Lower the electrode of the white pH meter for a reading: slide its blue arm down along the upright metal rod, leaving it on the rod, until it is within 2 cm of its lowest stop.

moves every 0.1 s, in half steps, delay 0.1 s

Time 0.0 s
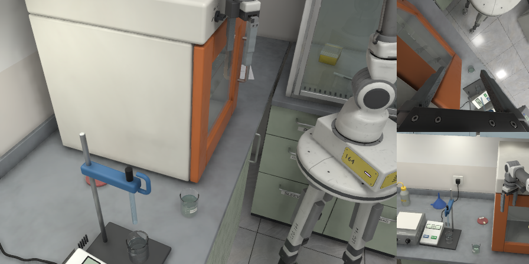C538 R530599455500600500541500409080e615533459

hold
R505500493500504503500
R508502482501510510500
R507506459500518518500
R501512433500524524500
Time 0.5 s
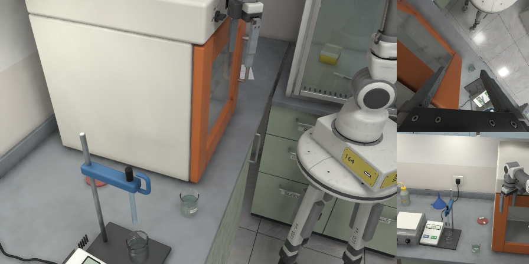C538 R531600452494600500535503406080e620532458

R488518413499526527500
R475522400499526527500
R465524395500524524500
R457526395500522521468
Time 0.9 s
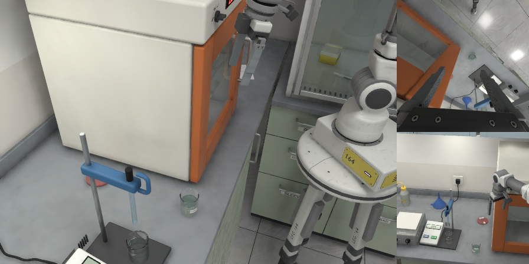C538 R528603436479598503520507402080e624532456

R453528397499520520500
R452528399499520520500
R450526400499518520500
R449526401499518520500
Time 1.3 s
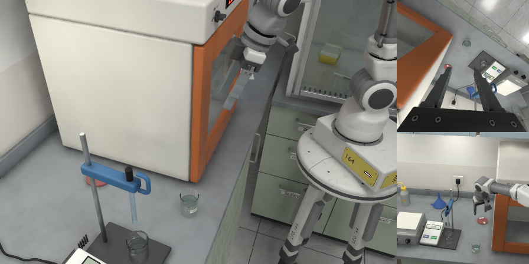C538 R519608416467594507505509401048e614533455

R446528404499518520500
R446530404499520520500
R442530405500520521500
R441530408500520521500
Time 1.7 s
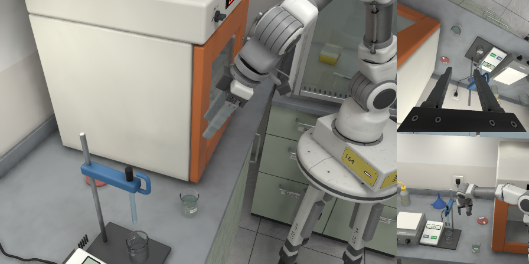C538 R506615395455588513489509401048e594539446

R440532409498522523500
R438532413500524524500
R439532420499524527500e445562418
R442532433498526528500
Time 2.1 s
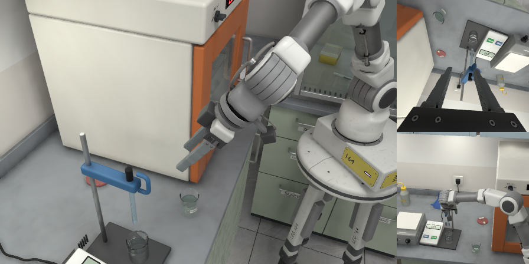C538 R495620380446582520475507403048e584547434

R454526456499524527500
R466520476500522524500
R481510493500514516500
hold
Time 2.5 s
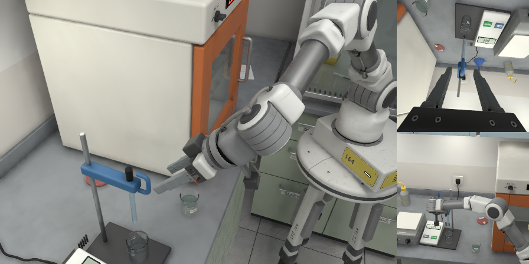C538 R487625372437572529459501409048e577558420

hold
R500500500
hold
R496504501
R485516507
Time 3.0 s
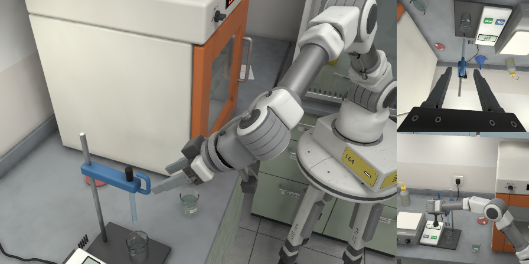C538 R486625372436571530458500409048e577559419

R471530515500500500484
R459542520
R456544520
R465536514
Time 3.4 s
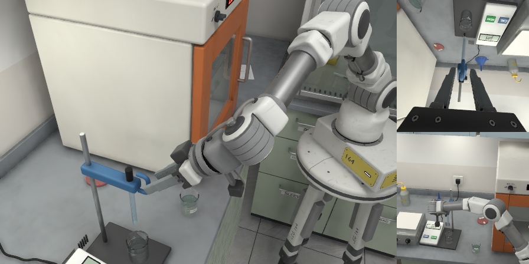C538 R480631375436571530458500409032e574561419

R477524510
R491512505
R497504503
hold
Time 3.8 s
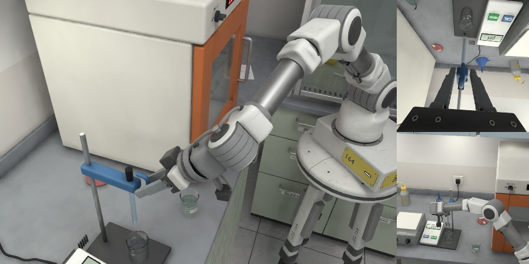C538 R476636377436571530458500409032e571565419

R500498500500500500468
hold
hold
hold
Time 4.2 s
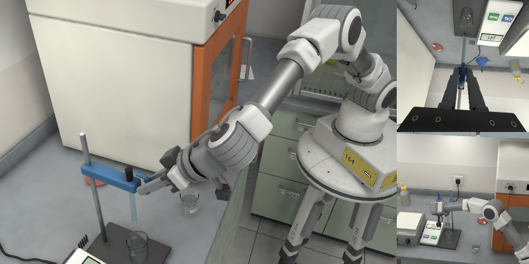C538 R476635377436571530458500409011e571564419

hold
hold
R499504498
R499516498
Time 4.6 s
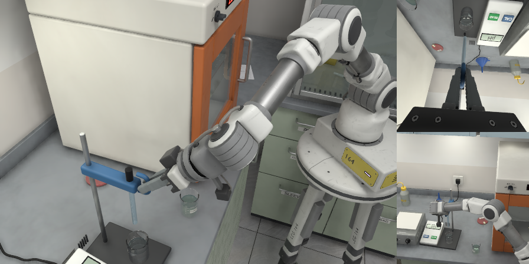C538 R476635377436571530458500409009e571564419

R499534498
R499556498
R499570498
R499576498500498500500e482526489
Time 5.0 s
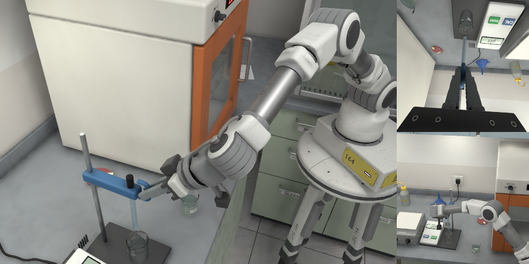C538 R476644377436571530458500409009e569567417

R499576498e481528490
R500576500
R500574500
R500562500
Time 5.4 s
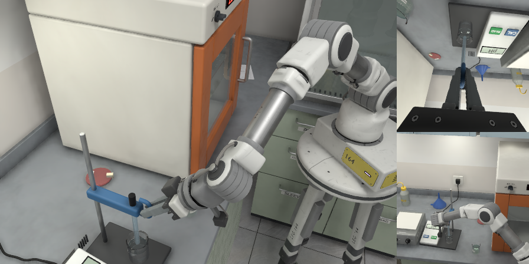C538 R476657377435570529458500409009e567571415

R500548500
R500532500
R500522500
hold
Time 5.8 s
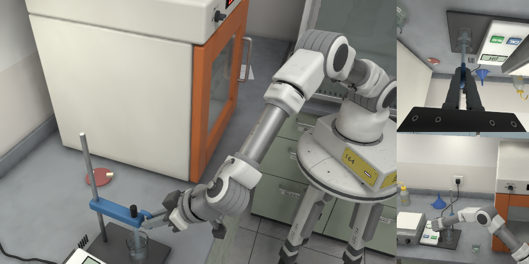C538 R476666377435570529458500409009e565576413

R500506500
hold
hold
R500506500499500498519
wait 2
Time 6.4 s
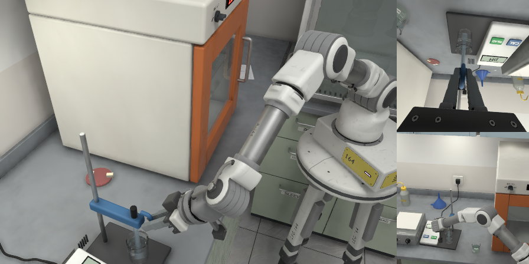C538 R477666377436571529458500409022e565576413

R500498500
R503496497500500500540
R515482493500500500540
R531466487500500500538
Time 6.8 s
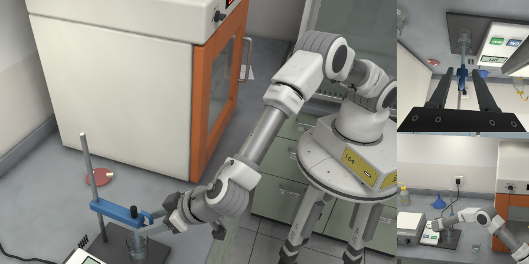C538 R477666376436571529458500409057e566575413

R551444477
R561434473
R559436473
R544452480
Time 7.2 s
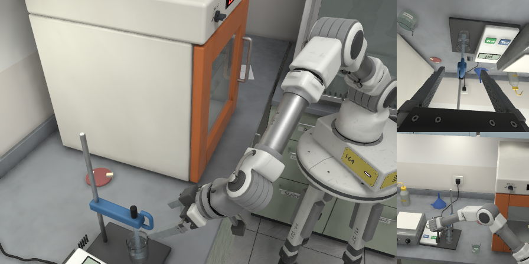C538 R487655372436571529459499409080e571569413

R523476490
hold
R501500502
hold
R500498500
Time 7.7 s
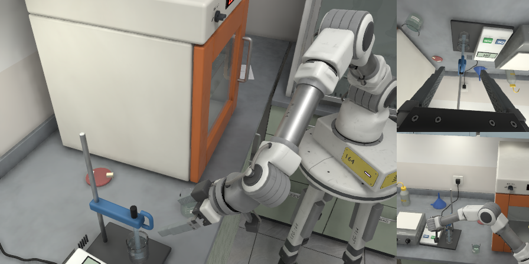C538 R491651370436571529458500409080e575565413

hold
hold
hold
hold
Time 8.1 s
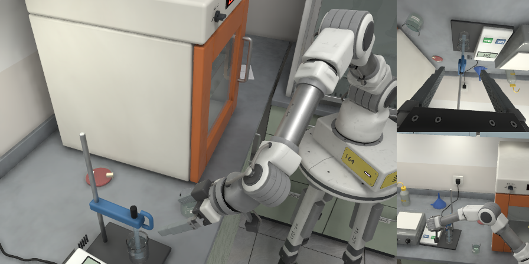C538 R491650370436571529458500409080e575565413

hold
hold
hold
hold
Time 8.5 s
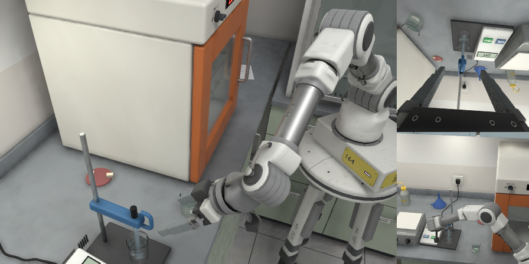C538 R491650370436571529458500409080e575565413

hold
hold
hold
hold
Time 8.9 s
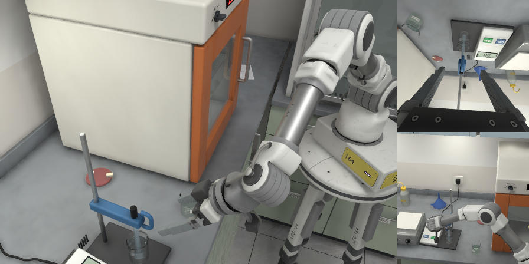C538 R491650370436571529458500409080e575565413

done
